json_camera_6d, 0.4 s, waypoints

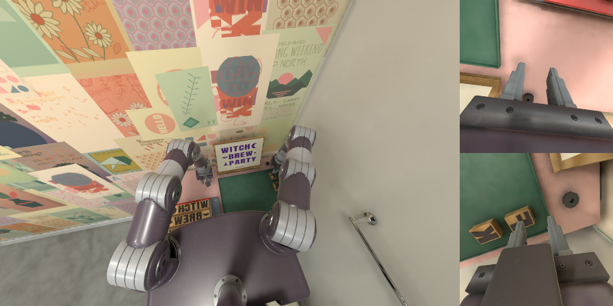R 297 107 1038, -6 53 85, -2 -85 53, 38. L -150 179 985, 0 58 81, -98 15 -11, 38. Base. Head -12 54. Camera 973, 0 -58 -82
{"right": {"position": [0.297, 0.107, 1.038], "rotation": [-0.998, -0.015, -0.065, -0.022, -0.851, 0.525], "gripper": 0.038}, "left": {"position": [-0.150, 0.179, 0.985], "rotation": [0.180, 0.800, -0.572, -0.984, 0.145, -0.105], "gripper": 0.038}, "base": [0.000, 0.000, 0.000], "head": [-0.202, 0.950]}

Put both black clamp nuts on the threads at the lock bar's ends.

{"right": {"position": [0.299, 0.101, 1.038], "rotation": [-0.997, 0.053, 0.055, -0.032, -0.944, 0.330], "gripper": 0.038}, "left": {"position": [-0.167, 0.099, 1.040], "rotation": [0.166, 0.874, -0.456, -0.986, 0.134, -0.101], "gripper": 0.038}, "base": [0.000, 0.000, 0.000], "head": [-0.202, 0.950]}
